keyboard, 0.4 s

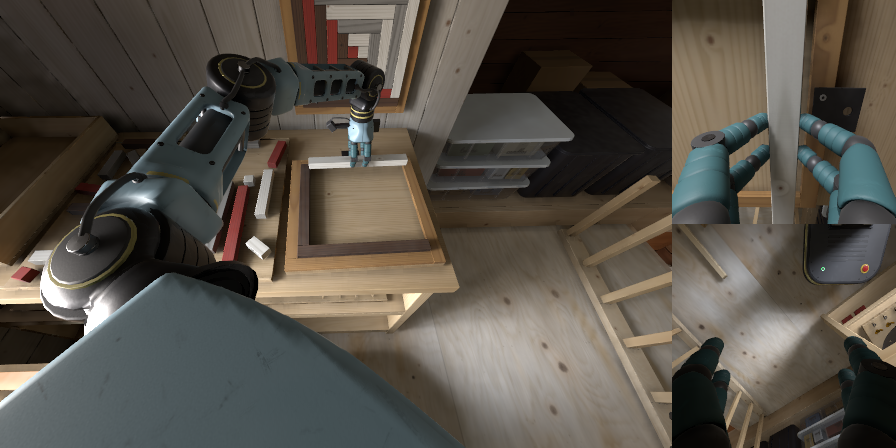R 434 343 -85, 0 100 0, -79 0 61, 112, tips 19 -66 131, 19 66 131, -19 66 131, -19 -66 131. L 66 476 572, 0 100 0, -6 0 100, 24, tips 19 20 130, 19 -20 131, -19 -20 131, -19 20 131. Base. Head 38 55. Camera 553, 0 82 57, 100 0 0

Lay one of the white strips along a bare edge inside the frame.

L> d3 f16 x15
